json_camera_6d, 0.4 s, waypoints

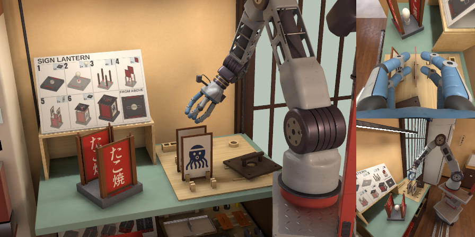R 56 -11 1655, -63 76 13, -25 -36 90, 21, tips 18 -18 147, 18 19 147, -18 19 147, -18 -18 147. Base. Camera 1621, -3 -93 -36
{"arm": {"position": [0.056, -0.011, 1.655], "rotation": [-0.732, -0.538, -0.417, -0.249, -0.359, 0.900], "gripper": 0.021, "thumb": [0.018, -0.018, 0.147], "index": [0.018, 0.019, 0.147], "middle": [-0.018, 0.019, 0.147], "ring": [-0.018, -0.018, 0.147]}, "base": [0.000, 0.000, 0.000]}

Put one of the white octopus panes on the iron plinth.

{"arm": {"position": [0.047, 0.025, 1.667], "rotation": [-0.734, -0.537, -0.416, -0.244, -0.362, 0.899], "gripper": 0.020, "thumb": [0.018, -0.018, 0.147], "index": [0.018, 0.019, 0.147], "middle": [-0.018, 0.019, 0.147], "ring": [-0.018, -0.018, 0.147]}, "base": [0.000, 0.000, 0.000]}
